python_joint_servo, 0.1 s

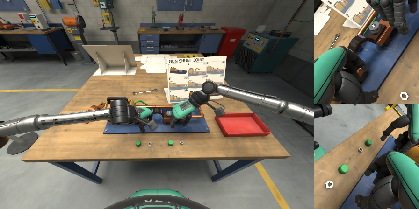R joints 73 54 -83 105 108 -64 -61, 398 -107 88, 1 -1 -100, -23 97 -1, 27, tips 15 18 124, 15 76 125, 7 43 72, -10 41 64, -22 39 56. L joints 70 51 -87 129 39 -67 60, 394 51 89, -1 -1 -100, -90 44 0, 27, tips 15 -18 124, 15 -76 125, 6 -43 73, -10 -41 64, -21 -39 57. Torso joints 333. Base. Head 0 42. Camera 103 0 521, 71 0 -70, 0 -100 0
right.servo_j([1.281, 0.940, -1.455, 1.836, 1.892, -1.110, -1.071])
right.gripper.move(0.027)
right.move_thumb(0.015, 0.018, 0.124)
right.move_index(0.015, 0.076, 0.125)
right.move_middle(0.007, 0.043, 0.072)
right.move_ring(-0.010, 0.041, 0.064)
right.move_little(-0.022, 0.039, 0.056)
left.servo_j([1.224, 0.882, -1.514, 2.257, 0.683, -1.162, 1.050])
left.gripper.move(0.027)
left.move_thumb(0.015, -0.018, 0.124)
left.move_index(0.015, -0.076, 0.125)
left.move_middle(0.006, -0.043, 0.073)
left.move_ring(-0.010, -0.041, 0.064)
left.move_little(-0.021, -0.039, 0.057)
torso.move(0.333)
base.move(0.000, 0.000, 0.000)
head.move(0.001, 0.734)

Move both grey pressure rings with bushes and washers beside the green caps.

right.servo_j([1.348, 0.716, -1.431, 1.564, 2.009, -1.445, -1.459])
right.move_index(0.015, 0.075, 0.125)
right.move_middle(0.007, 0.043, 0.074)
right.move_ring(-0.010, 0.040, 0.065)
right.move_little(-0.021, 0.039, 0.057)
left.servo_j([1.264, 0.790, -1.451, 2.195, 0.687, -1.394, 1.277])
left.move_index(0.016, -0.076, 0.125)
left.move_middle(0.006, -0.044, 0.073)
left.move_ring(-0.010, -0.040, 0.065)
left.move_little(-0.021, -0.039, 0.059)
